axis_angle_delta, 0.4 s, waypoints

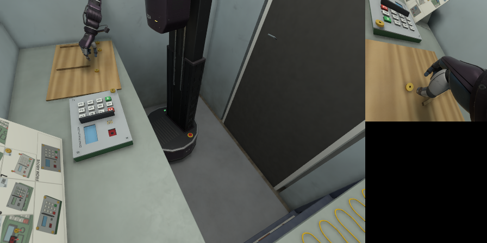R 395 -207 953, 0 0 -100, 93 38 0, 20, tips 12 17 105, 13 62 105, 5 36 62, -8 33 55, -18 33 50. Base. Camera 619 767 1501, -45 -45 -77, -76 64 7

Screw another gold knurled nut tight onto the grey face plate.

position: 0.1 0.1 -3.9; rotation: -0.22 0.13 0.97 0.6; gripper: 2.3; thumb: 0.0 -0.2 0.0; index: 0.0 0.2 0.0; middle: 0.0 0.0 0.0; ring: 0.0 0.0 -0.1; little: 0.0 0.0 0.0
base: 0.0 0.0 0.0
